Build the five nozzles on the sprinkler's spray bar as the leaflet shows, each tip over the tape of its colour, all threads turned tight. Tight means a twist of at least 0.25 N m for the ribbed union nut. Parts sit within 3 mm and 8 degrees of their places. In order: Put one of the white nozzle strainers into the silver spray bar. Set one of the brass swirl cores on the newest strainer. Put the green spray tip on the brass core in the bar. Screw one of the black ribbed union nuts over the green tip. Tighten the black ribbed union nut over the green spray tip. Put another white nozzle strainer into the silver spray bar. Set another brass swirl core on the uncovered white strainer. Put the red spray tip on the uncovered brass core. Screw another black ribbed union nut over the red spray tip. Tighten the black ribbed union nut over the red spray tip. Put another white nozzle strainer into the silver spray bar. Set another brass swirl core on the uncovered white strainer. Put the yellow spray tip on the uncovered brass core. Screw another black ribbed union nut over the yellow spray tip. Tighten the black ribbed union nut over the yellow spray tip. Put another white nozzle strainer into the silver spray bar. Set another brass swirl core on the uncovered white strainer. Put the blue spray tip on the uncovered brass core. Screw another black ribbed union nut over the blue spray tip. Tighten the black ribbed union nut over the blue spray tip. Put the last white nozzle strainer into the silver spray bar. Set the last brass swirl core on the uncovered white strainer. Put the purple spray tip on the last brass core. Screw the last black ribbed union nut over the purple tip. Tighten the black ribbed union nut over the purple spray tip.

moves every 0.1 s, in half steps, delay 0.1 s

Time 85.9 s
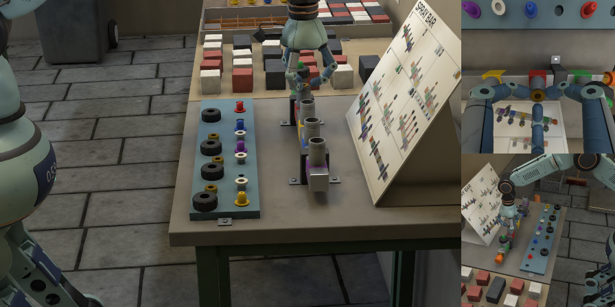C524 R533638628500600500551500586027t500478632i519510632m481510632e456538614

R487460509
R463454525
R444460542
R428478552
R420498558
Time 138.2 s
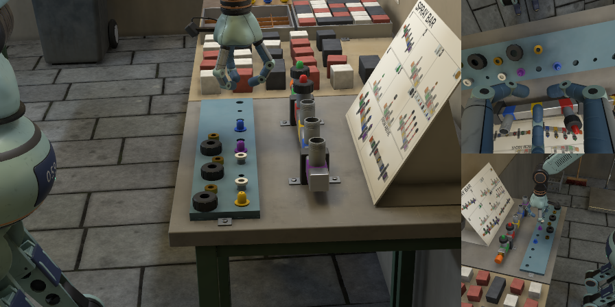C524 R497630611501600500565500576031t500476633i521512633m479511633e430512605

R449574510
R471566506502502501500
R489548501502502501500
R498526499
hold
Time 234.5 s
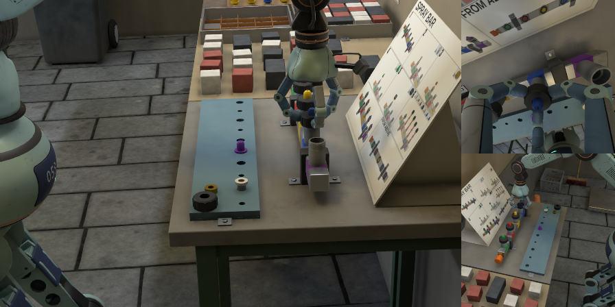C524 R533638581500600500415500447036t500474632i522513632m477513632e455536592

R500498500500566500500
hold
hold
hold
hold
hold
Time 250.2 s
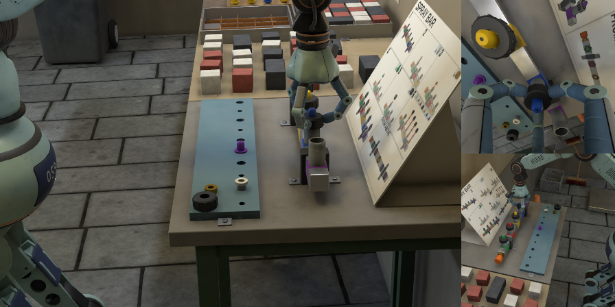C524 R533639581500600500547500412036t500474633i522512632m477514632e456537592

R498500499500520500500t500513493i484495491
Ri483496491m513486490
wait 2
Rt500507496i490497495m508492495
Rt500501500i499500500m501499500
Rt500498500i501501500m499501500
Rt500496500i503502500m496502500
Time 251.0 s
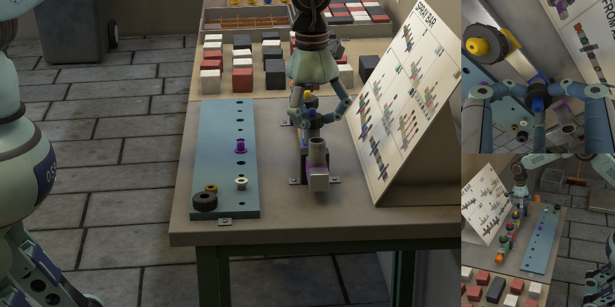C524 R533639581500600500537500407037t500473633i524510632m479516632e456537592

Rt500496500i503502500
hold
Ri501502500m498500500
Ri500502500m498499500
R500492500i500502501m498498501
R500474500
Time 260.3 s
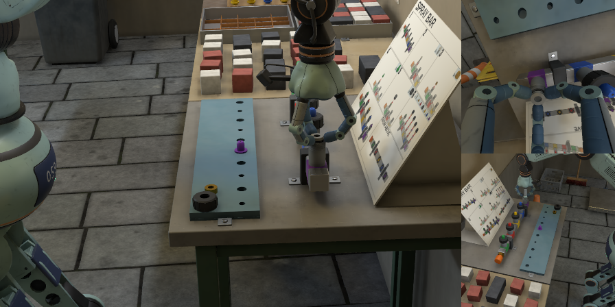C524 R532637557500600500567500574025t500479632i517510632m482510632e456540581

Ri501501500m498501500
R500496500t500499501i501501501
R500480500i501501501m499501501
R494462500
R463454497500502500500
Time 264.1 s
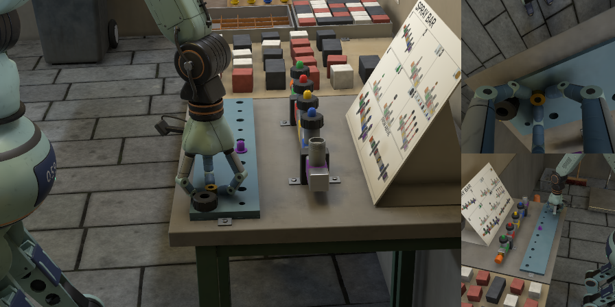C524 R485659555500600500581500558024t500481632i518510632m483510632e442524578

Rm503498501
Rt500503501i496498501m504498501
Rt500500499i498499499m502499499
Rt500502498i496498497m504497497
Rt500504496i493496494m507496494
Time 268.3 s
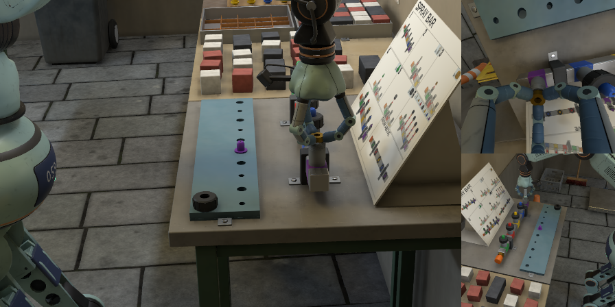C524 R532638557500600500568500574018t500483631i515508631m485508631e456540581

Rt500503498i496497498m505497497
Rt500501499i498499499m502499499
Rt500499500i501501500m499501500
Rt500497500i502502500m497502500
Rt500496500i503502500m497502500
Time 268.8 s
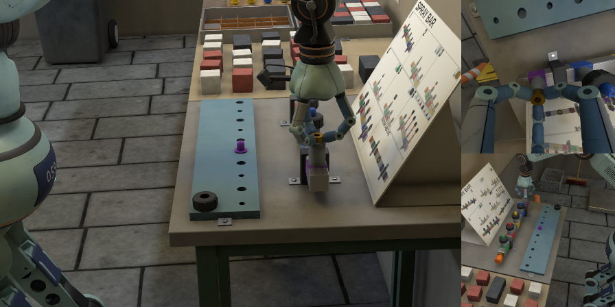C524 R532637557500600500568500574020t500481632i516508632m484509632e456540581

Rt500497500
Ri502501500m498501500
Rt500499501i502501501m498501501
R500498500
R500482500i501501501
R496466505
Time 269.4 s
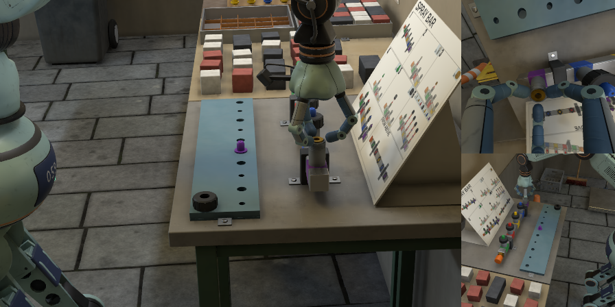C524 R532637557500600500568500574029t500477632i519511632m481511632e456540581

R481458523500498500500
R464458546500496500500
R448468562500494500500
R440486570500492500500
R438496575500490500500
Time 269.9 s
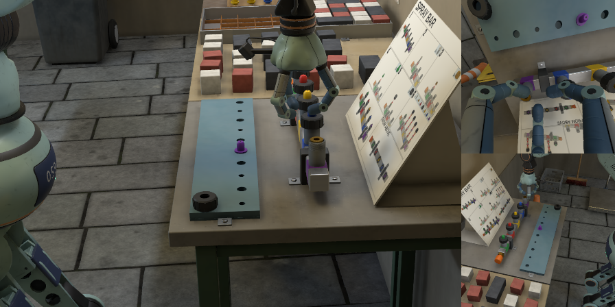C524 R524627568501600500565500576029t500477632i519511633m480511632e449529586

R438502575501490502500
R439510574501488502500
R441520572500488500500
R444534569500488500500
R448546562501488502500
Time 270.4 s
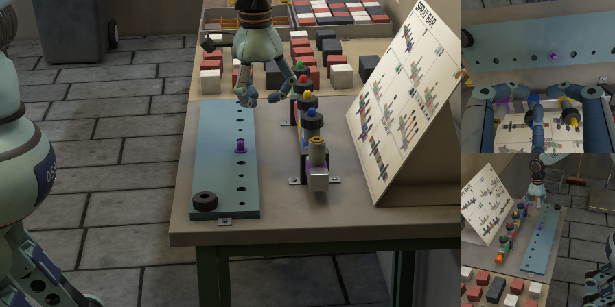C524 R507630588501600500557500582029t500477632i519511633m480511632e437517596

R460562549501490502500
R473570534500492500500
R485560516
R494540507
R499520502502500501500
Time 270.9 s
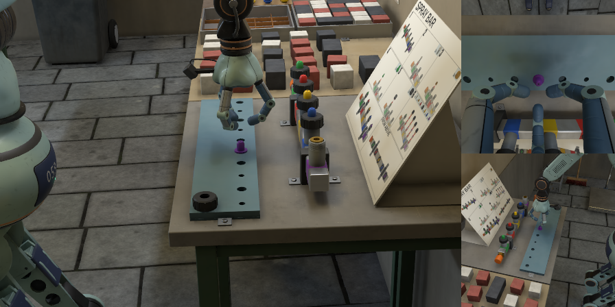C524 R499646598500600500551500586029t500477632i519511633m480511632e439518600

R500506500
hold
R500500500
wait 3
R500514500t500502499i498499499m502499499
R500530500t500504498i495497497m505497497
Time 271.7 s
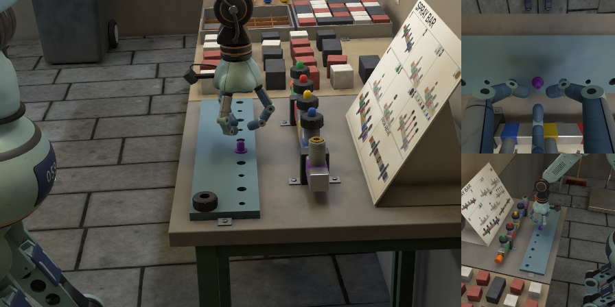C524 R499648598500600500551500586029t500477632i519511633m480511632e441520600

R502534501t500501499i498499499m502499499
R500530500t500503499i496498498m503498498
R500526500t500498502i502501502m498501502
R500520500t500501500i499499500m501499500
R500514500t500499501i502501502m498501502
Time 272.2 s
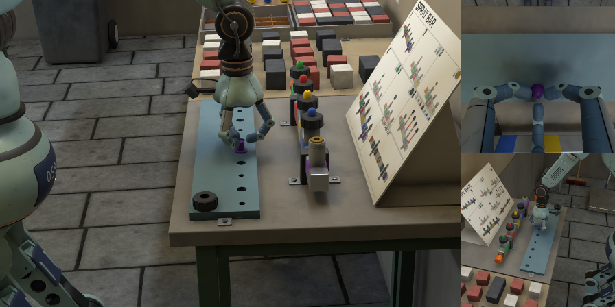C524 R499656598500600500551500586022t500480631i516509631m484509631e445524600

R500508500m499501501
hold
hold
hold
Rt500505500i495498500m504498500
hold
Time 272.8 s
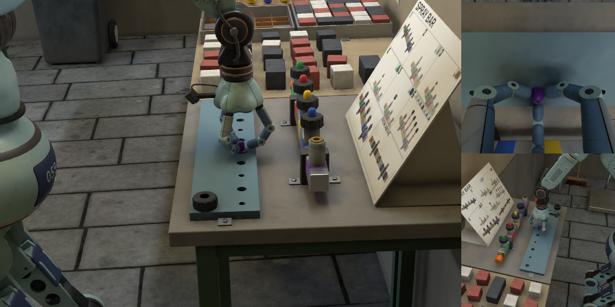C524 R499658598500600500551500586024t500480632i517510633m482510632e447525600

Rt500505500i495497500m504498500
Rt500504500i495497499m504498500
Rt500504500m504498500
Rt500499500i499499500m500499500
Rt500501499i497498498m503498498
Rt500503497i494496495m506496495
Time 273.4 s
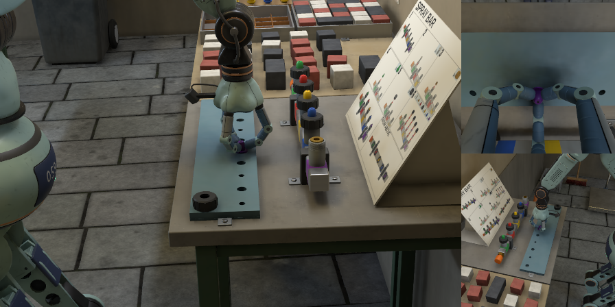C524 R499658598500600500551500586013t500486633i512507633m487508633e447525600

Rt500506496i492495494m508496494
hold
R500490500t500505497
R500470500
R501444498
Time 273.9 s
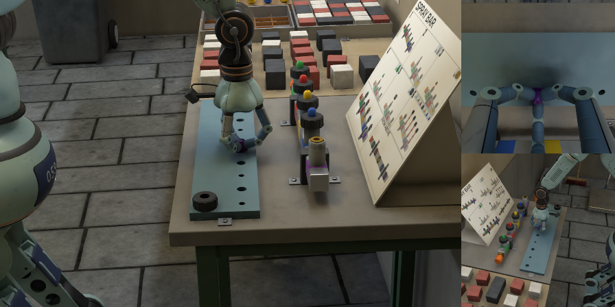C524 R499657598500600500551500586011t500486632i511506632m488507631e446525600

R503420497500496500500
R510408488500492500500
R519402477500488500500
R530414461499482502500
R546428445499478502500
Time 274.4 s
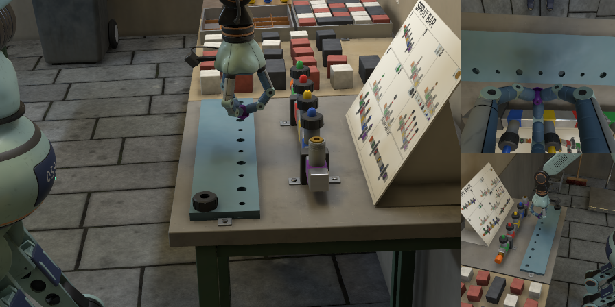C524 R501636596501600500546499589011t500486632i511506632m488507631e435515599

R555450433500478500500
R562468425500478500500
R568482420498478499500
R568494420498480499500
R565500421498482499500
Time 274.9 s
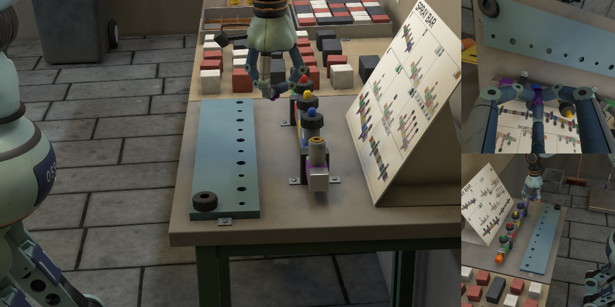C524 R516623577500600500526500596011t500486632i511506632m488507631e440520592

R563504423498484499500
R552508436501488498500
R538510455501494498500
R523508473
hold
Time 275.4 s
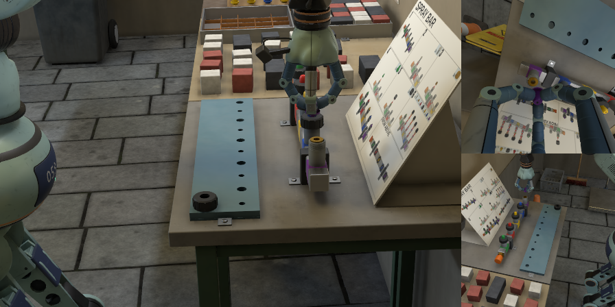C524 R531624559499600501514499599011t500486632i511506632m488507631e452534582

hold
hold
R500500500
hold
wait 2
R500516500
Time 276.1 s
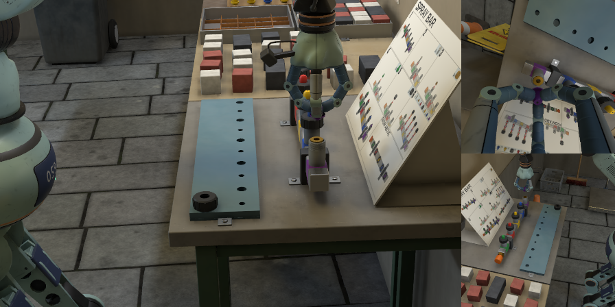C524 R532624557500600500514500599011t500486632i511506632m488507631e453535582

R500534500m506496496
R500540500
R500534500
R500528500
R500520500
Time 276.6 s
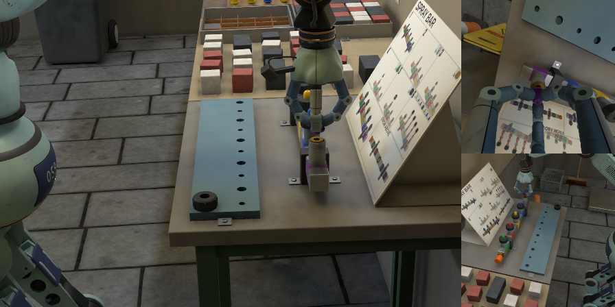C524 R532632557500600500514500599011t500486632i511506632m488507631e455538581

R500514500
R500508500
R500504500
hold
hold
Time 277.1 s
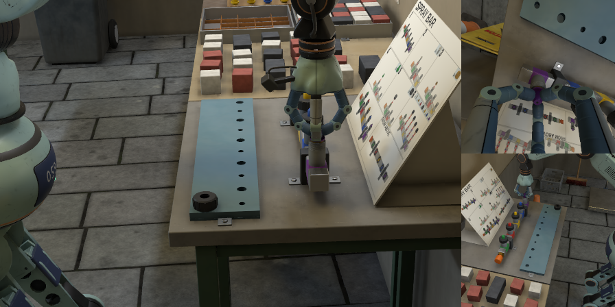C524 R532635557500600500514500599011t500486632i511506632m488507631e455539581

Rt500502498i497498498m503498498
Rt500500499i499500500m501500500
Rt500498500i502501500m498501500
Rt500496500i504502500m497502500
Rt500490501i511506500m491505500
Rt500483501i516510500m485509500
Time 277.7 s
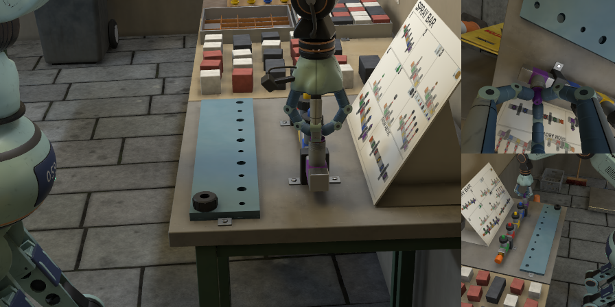C524 R532635557500600500514500599015t500484632i513507632m486508632e455539581

Rt500487502i513508501m488507501
hold
Rt500498500
Rt500500499
R500490500
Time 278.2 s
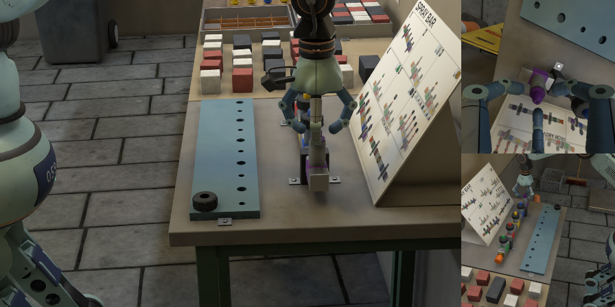C524 R532635557500600500514500599048t500468634i528516633m472516633e455539581

R499474502
R485460495
R458456487500496500500
R432464478500492500500
R414478472500488500500
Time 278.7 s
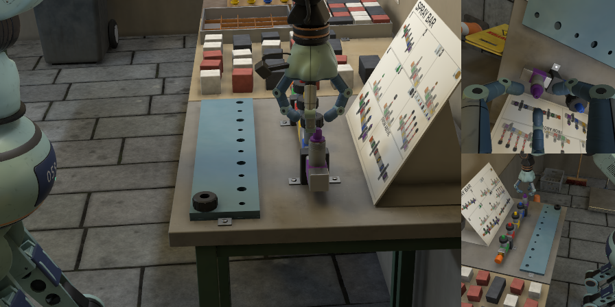C524 R528628556500600500513500599048t500468633i528516633m472516633e451533581

R407492470499482502500
R407502470499480502500
R410510471499478502500
R409518471499476502500
R414530472500478500500
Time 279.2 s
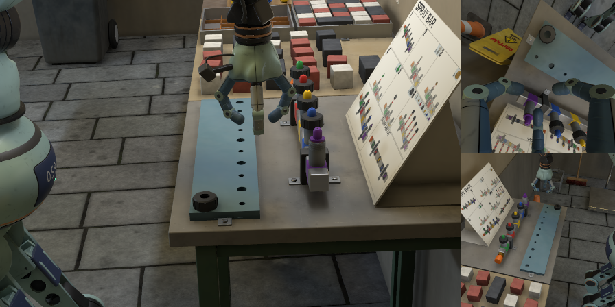C524 R504626548500600500496500600048t500468633i528516633m472516633e436518580

R420546474500478500500
R433560478499480502500
R455572484499484502500
R473570492499490502500
R488554497
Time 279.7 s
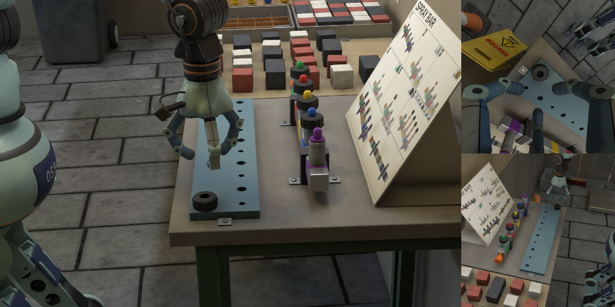C524 R484640543500600501477499597048t500468633i528516633m472516633e432516577

R496532499498498499500
hold
hold
hold
hold
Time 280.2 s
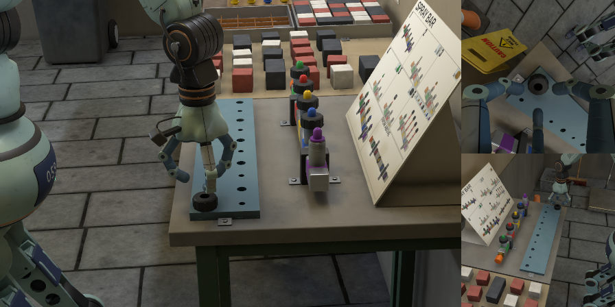C524 R482648542500600500474500597048t500468633i528516633m472516633e435519575

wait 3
R500516500
R500530500
R500532500
R500530500
R500526500
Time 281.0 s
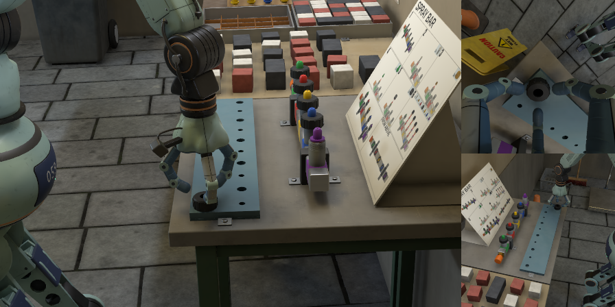C524 R482653542500600500474500597048t500468633i528516633m472516633e437522573

R500520500
R500514500
R500508500
R500504500
hold
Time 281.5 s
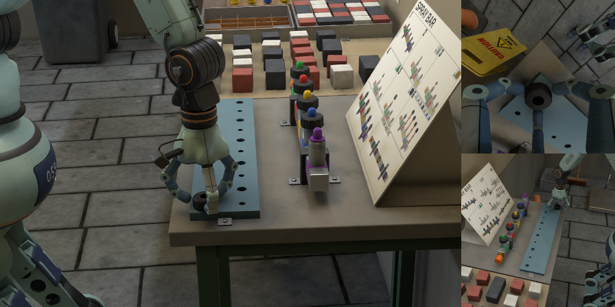C524 R483658542500600500474500597048t500468633i528516633m472516633e440525572

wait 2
Rt500504500i496497500m504498500
hold
Rm505498500
Rt500504500i495498500m505498500
Rt500506500i499500500m501500500
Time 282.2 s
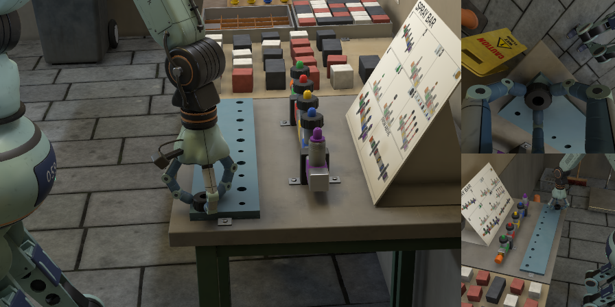C524 R483658542500600500474500597041t500472633i525514633m475514633e440525572

Rt500501499i498500499m501499499
Rt500503498i494497497m506496497
Rt500506496i490493494m511493494
Rt500508496i488492493m512493493
hold
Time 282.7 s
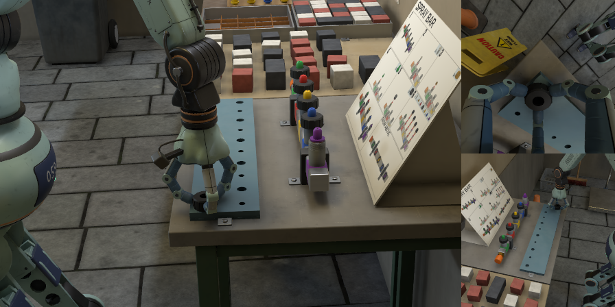C524 R483658542500600500474500597037t500474632i523513633m477513632e440525572

R500490500i489494494m511495494
R500470500
R502446501
R504422501500496500500
R515408506500490500500
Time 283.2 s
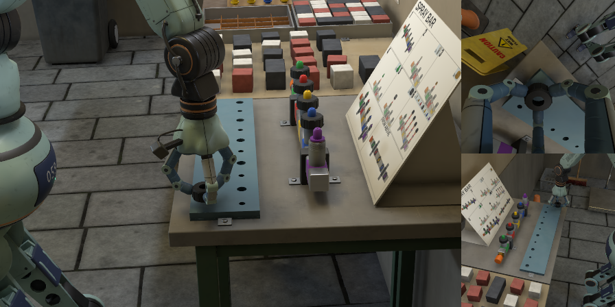C524 R483651542500600500475500597036t500474632i523513632m478513632e437521574

R530406511500484500500
R550416515502478501500
R569432520502474501500
R582452524500472500500
R591468529500470500500
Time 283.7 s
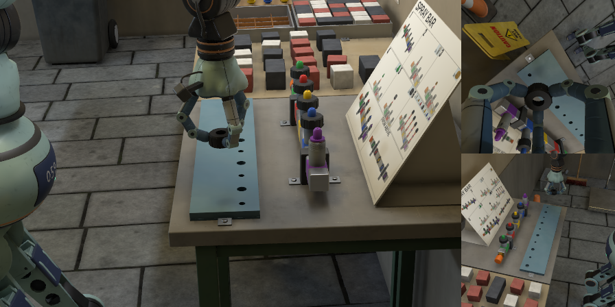C524 R493628545500600500459500591036t500474632i523513632m478513632e431515580

R597484531500470500500
R600496530500472500500
R596502528500476500500
R591502529501480498500
R578506525501486498500
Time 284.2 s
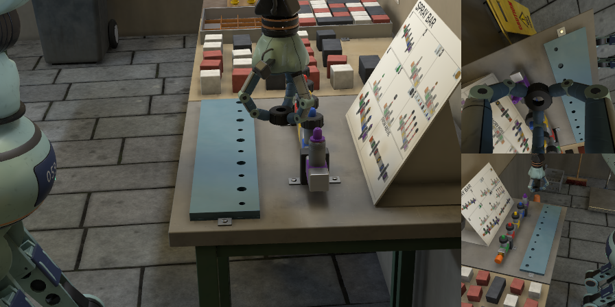C524 R519624553499600500436500577036t500474632i523513632m478513632e445526581

R556510517501492498500
R533508510
R512502503
R502500501
hold
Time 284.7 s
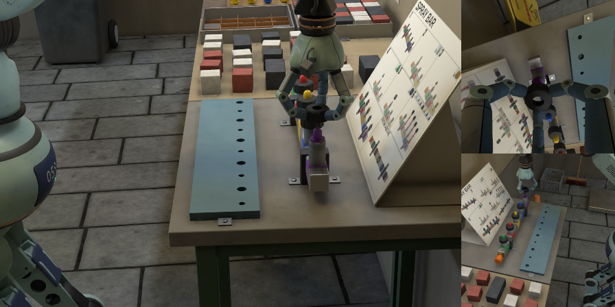C524 R533626557500600500431500572036t500474632i523513632m478513632e453536582

hold
hold
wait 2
R500518500
R500536500
R500540500
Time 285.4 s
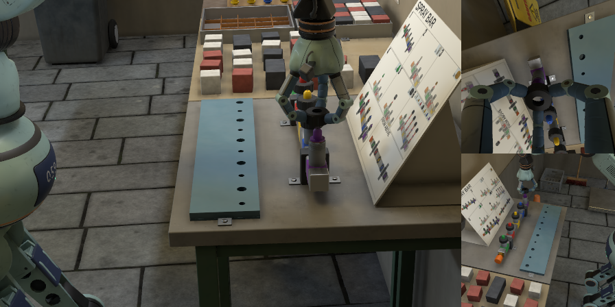C524 R532628557500600500431500572036t500474632i523513632m478513632e454536581

R500538500
R500528500
R500522500
R500516500
R500510500
